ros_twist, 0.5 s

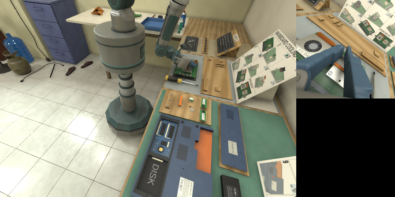R 523 -117 874, 88 14 -45, 23 -96 15, 7. Base. Camera 352 -940 1360, -11 69 -72, 99 17 2

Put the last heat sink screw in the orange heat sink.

twist: {linear: {x: 0.000, y: 0.001, z: -0.010}, angular: {x: 0.00, y: 0.00, z: 0.00}}
gripper: {position: 0.005}
cmd_vel: {linear: {x: 0.000, y: 0.000}, angular: {z: 0.000}}
